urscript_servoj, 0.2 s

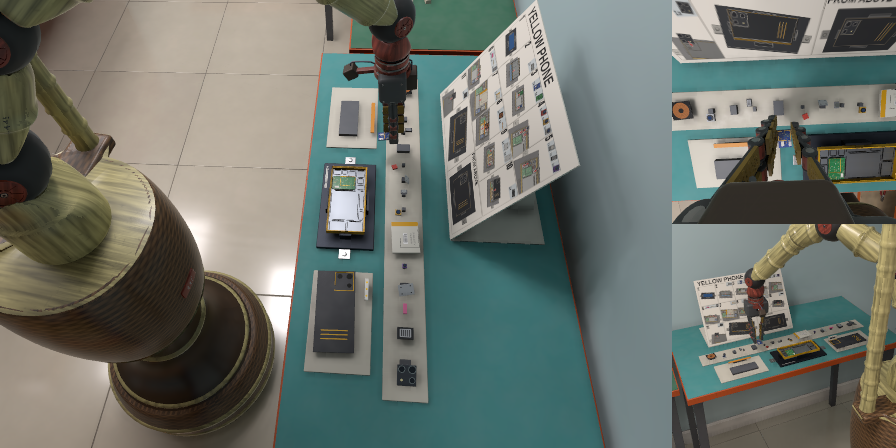R joints -37 28 30 75 -5 43 33, 581 387 78, 10 -1 -100, 13 -99 2, 21. Torso joints 178. Base. Camera 612 -294 835, -13 49 -86, 98 19 -3
servoj([-0.6391, 0.4892, 0.5244, 1.3081, -0.0956, 0.7458, 0.5755])
rq_move(214)
set_torso([0.178])
set_base([0.000, 0.000, 0.0000])

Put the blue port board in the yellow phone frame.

servoj([-0.5990, 0.3593, 0.5933, 1.4538, -0.1742, 0.6438, 0.6102])
rq_move(225)
